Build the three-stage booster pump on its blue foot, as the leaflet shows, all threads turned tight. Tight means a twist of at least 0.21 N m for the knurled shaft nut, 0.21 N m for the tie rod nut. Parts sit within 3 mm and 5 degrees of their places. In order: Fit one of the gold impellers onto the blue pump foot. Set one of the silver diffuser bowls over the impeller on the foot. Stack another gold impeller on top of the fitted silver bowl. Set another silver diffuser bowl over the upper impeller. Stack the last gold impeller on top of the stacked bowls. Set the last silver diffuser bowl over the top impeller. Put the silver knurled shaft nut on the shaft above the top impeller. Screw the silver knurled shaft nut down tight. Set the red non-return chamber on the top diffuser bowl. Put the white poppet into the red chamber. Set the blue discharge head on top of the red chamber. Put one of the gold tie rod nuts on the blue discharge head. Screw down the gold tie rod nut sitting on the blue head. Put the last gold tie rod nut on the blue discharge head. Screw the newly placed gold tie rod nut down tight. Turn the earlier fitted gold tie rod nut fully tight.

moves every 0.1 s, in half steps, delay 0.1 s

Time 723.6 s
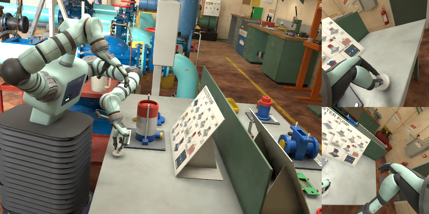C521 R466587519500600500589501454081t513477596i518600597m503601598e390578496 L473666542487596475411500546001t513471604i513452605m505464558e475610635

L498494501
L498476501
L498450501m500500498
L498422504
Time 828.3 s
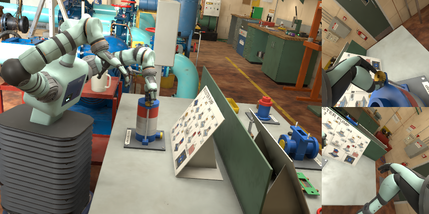C521 R466587519500600500589500454081t513477596i518600597m503601598e390579495 L501622569500600500453500588011t512477604i513444605m505464557e481588663

hold
L494496499500512500500
L494496499500526500500m500499498
L494496499498530501500
L494496499498530501500
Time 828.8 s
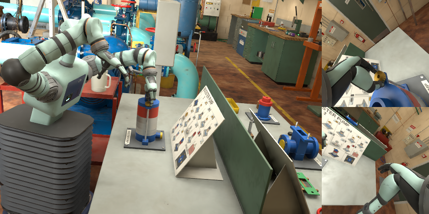C521 R466587519500600500589500454081t513477596i518600597m503601598e389579495 L501622569500600500461500592011t513477604i512444605m505463554e482590663

L492496499500532500500
L490496498500534500500
L490496498500532500500
L489494499499532498500t499463480m500499499
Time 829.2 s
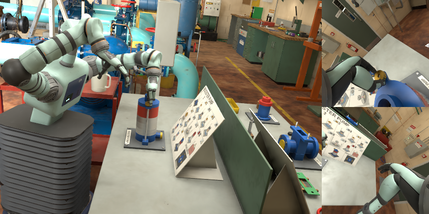C521 R467587519500600500589500454081t513477596i518600597m503601598e389579495 L501622569500600500483500599011t518477604i512444605m505463553e483595662

L487496500498522501500
L486496499t496464480
L486494499500504500500
Lt495464481i507536479
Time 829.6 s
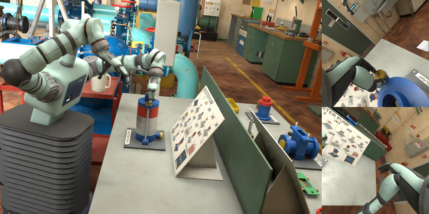C521 R467587519500600500589500454081t513477596i518600597m503601598e389579495 L502622569500600500496500600011t520477604i512444605m505462552e484597661

hold
hold
L494496502500500500500t494464481
hold
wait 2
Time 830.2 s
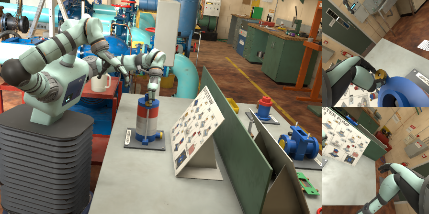C521 R466587519500600500589500454081t513477596i518600597m503601598e389579495 L502622570500600500495500600011t519476604i512444605m505462552e484597661

L497496503500500500500t494464481i507537478
Lt510473485i507533481
Lt508489495i507532481
L488492517
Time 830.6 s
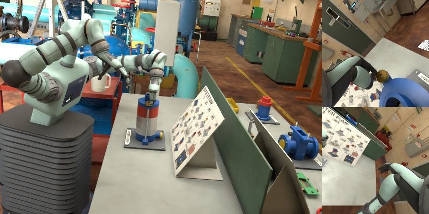C521 R467588518500600501589501454081t513477596i518600597m503601598e389579495 L503622568500600500495500600000t508450592i514453602m505461552e484597660

hold
Lt508491494m500501500
Lt508491493
Lt507491493i508531480
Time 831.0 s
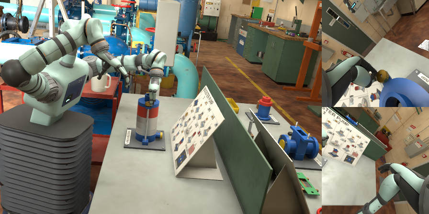C521 R467587518500600500589500454081t513477596i518600597m503601598e389579496 L503622568500600500495500600000t508450594i514451604m505461553e484597661

Lt505501500i505522489m500501501
Lt504521507i501501500m500502504
Lt502535509i500485503m500501506
Lt502535508i500483502m500501505
Lt505538508i500485501
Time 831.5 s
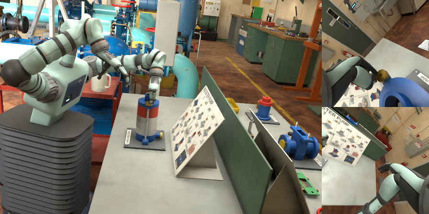C521 R467587519500600500589500454081t513477596i518600597m503601598e390579496 L503622569501600500495500600000t508455595i513448605m505463555e484597661

Lt508538507i500493500m500500504
Lt508526504i500499500m500500504
Lt504508502i500502500
Lt503503501
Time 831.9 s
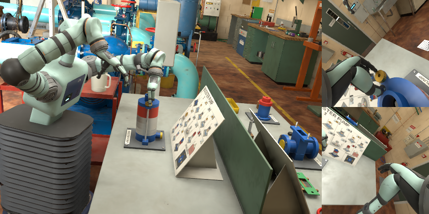C521 R466587519500600500589500454081t513477596i518600597m503601598e390579496 L501621570501600500495500600026t511487603i513432606m505463560e484597660

Lt501499501i499502499
Lt501498501
Lt501499501i500501499
L496492501t500499500i500501500
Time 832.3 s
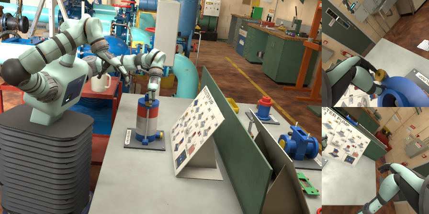C521 R466587519500600500589500454081t513477596i518600597m503601598e390579496 L502622570500600500495500600027t513489605i513435606m505463562e484597661

L492472499500506500500t499496499i500501500
L487452500t499497499
L489448506498494501500t499497499i500504499
L495452512498482501500i500501500
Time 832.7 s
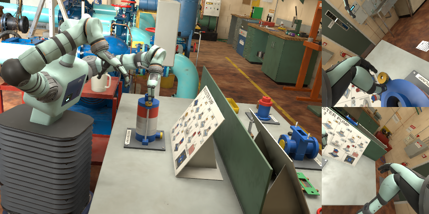C521 R466587519500600500589500454081t513477596i518600597m503601598e390579495 L501617569500600500498500600024t513486605i513436606m505463562e483595659

L496470521500472500500
L496486524500466500500t500499500
L497494525500464500500
L496496527500464500500
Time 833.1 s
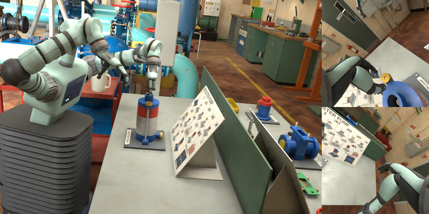C521 R466587519500600500589500454081t513477596i518600597m503601598e390579495 L500610573500600500478500598022t513485604i513437605m505463562e482589664

L495496525500464500500
L495496525500464500500
L496496527500464500500
L497496525500462500500
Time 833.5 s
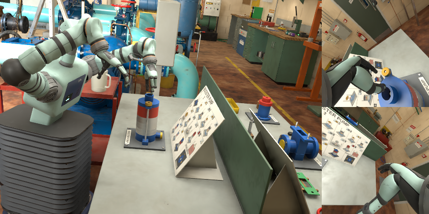C521 R466587519500600500589500454081t513477596i518600597m503601598e390579495 L499610578500600500452500588022t513485604i513437606m505463562e480583670

L497496525500462500500
L496498527500464500500
L496498527500464500500
L496496527500464500500
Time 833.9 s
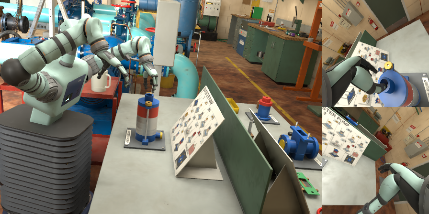C521 R466587519500600500589500454081t513477596i518600597m503601598e390579495 L499610583500600499429500570022t513485604i513437606m505463562e477577674

L496496524500464500500
L496496524500462500500
L496496527500462500500
L496496527501464502500
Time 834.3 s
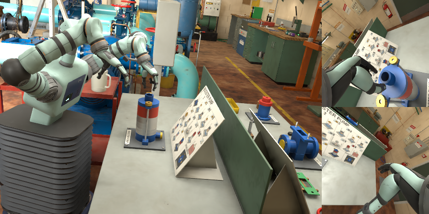C521 R466587519500600500589500454081t513477596i518600597m503601598e390579495 L499610588500600499412500547022t513485604i513437606m505463562e473570675

L497496525501464502500
L496496524500464500500
L495498525502464499500
L496498527502464499500
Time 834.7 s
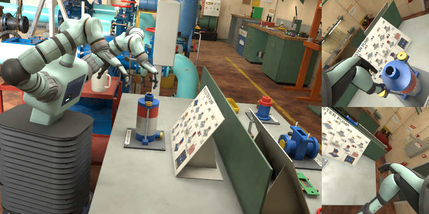C521 R466587519500600500589500454081t513477596i518600597m503601598e390579495 L499610593499600499402500521022t513485604i513437606m505463562e469565674

L496496524500464500500
L495500522500466500500
L496508521500472500500
L497518518500476500500
